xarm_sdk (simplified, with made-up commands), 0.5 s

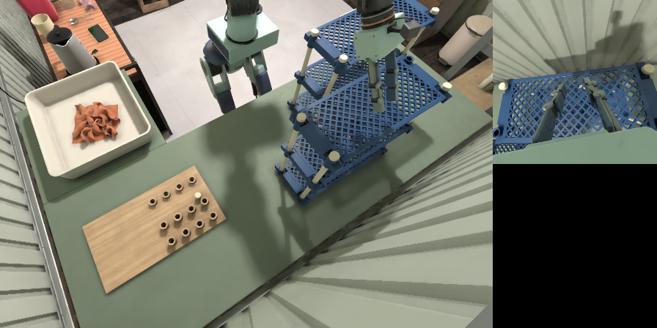R 733 -7 1242, 61 9 -79, 14 -99 0, 43. Base. Camera 884 -534 1738, -34 23 -91, 54 84 1
arm.set_servo_cartesian([732.8, -6.5, 1241.7, -179.7, -37.8, 7.8])
arm.set_gripper_position(265)
base.move(0.0, 0.0, 0.0)

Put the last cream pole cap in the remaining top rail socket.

arm.set_servo_cartesian([715.8, -129.2, 1235.6, -179.5, -36.2, 6.6])
base.move(0.0, -0.2, 0.0)
